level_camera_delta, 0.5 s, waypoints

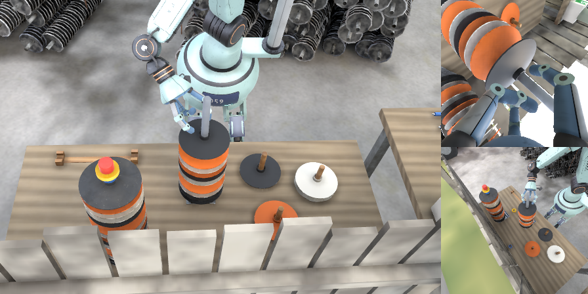R -3 994 816, 57 61 -55, 43 -79 -43, 53, tips 0 28 102, 33 18 147, -33 19 147. Base. Camera 1335, 6 80 59, 100 -7 0

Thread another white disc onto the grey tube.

R563493571499482500501t500500499i500500500m499500500 B500500500
